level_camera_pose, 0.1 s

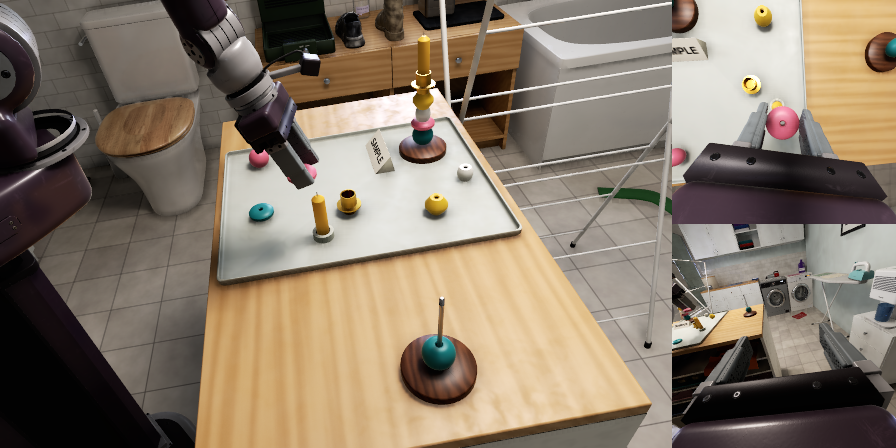R -574 383 82, 100 7 1, 1 -2 -100, 94. L -90 412 613, 39 92 -3, -11 1 -99, 45. Base. Camera 565, -7 65 76, 99 10 0
R356596270600507501501498400094 L478603403539592497489501401045 B500500500

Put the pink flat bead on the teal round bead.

L485600391539592491476501403035
